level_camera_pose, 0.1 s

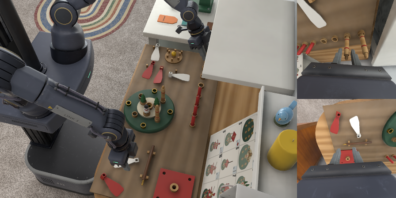R -91 949 438, 13 99 -3, 26 0 97, 37. L 233 1008 970, 39 88 -26, 57 -1 82, 28. Base. Camera 1106, -2 81 59, 100 3 0
R477737359513599497526500597037 L558752492539588474557499582028 B500500500

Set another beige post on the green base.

L558753492539588474557499583028
